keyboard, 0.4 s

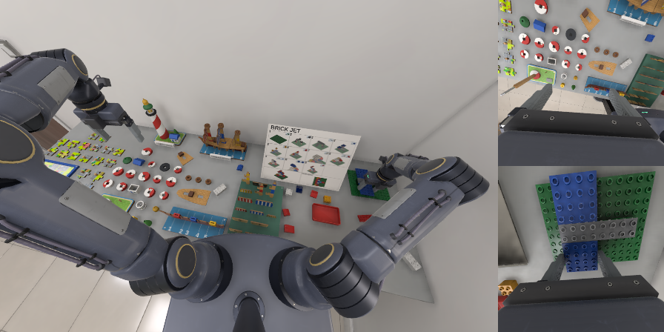R 607 767 386, 0 100 0, 98 0 -18, 63. L -428 410 398, 0 100 0, 100 0 -6, 110. Base. Camera 806, 0 83 56, 100 0 0

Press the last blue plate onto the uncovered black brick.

R> d1 r5 w1 z15 L> d1
